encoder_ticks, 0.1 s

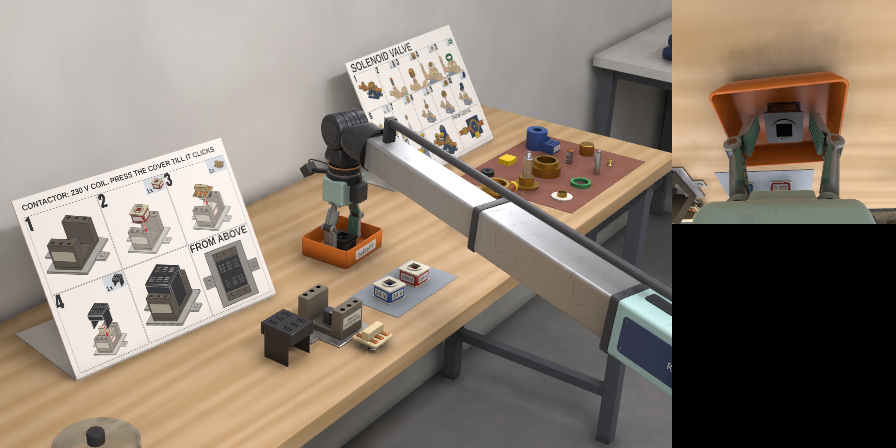R joints 64 95 281 280 0 -95 -16, 501 -912 28, 0 0 -100, -74 -67 0, 63. Torso joints 526. Base. Camera 846 1037 1003, -15 -89 -43, -99 16 2
2773,3129,281,280,2050,966,1868,63,526,0,0,2048

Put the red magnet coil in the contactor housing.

2774,3146,282,281,2050,950,1867,63,526,0,0,2048
